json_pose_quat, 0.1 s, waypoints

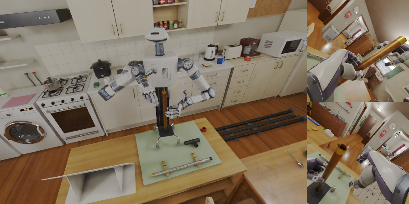R 529 -62 414, 25 18 -95, 89 35 30, 75, tips 15 2 125, 24 92 125, 7 92 125, -10 41 66, -21 39 59. L 486 15 303, 19 -98 7, -98 -20 -7, 18, tips 17 -31 126, 22 -65 124, 3 -64 122, -10 -40 66, -22 -40 59. Base. Camera 1212 -19 927, -80 -5 -59, -1 100 -8
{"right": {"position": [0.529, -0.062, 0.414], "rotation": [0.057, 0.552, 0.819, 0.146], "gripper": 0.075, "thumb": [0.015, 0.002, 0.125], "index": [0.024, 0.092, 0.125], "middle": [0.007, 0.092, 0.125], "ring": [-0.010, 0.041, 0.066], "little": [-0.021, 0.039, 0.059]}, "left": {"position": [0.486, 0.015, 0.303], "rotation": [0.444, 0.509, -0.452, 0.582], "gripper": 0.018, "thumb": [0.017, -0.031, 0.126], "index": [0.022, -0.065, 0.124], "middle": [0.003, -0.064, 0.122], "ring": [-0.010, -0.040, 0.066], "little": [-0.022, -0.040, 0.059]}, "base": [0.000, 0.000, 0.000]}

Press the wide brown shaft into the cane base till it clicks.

{"right": {"position": [0.534, -0.058, 0.423], "rotation": [0.083, 0.540, 0.827, 0.131], "gripper": 0.074, "index": [0.024, 0.091, 0.125]}, "left": {"position": [0.486, 0.014, 0.301], "rotation": [0.445, 0.512, -0.452, 0.580], "gripper": 0.004, "thumb": [0.020, -0.066, 0.111], "index": [0.021, -0.049, 0.119], "middle": [0.005, -0.050, 0.115]}}
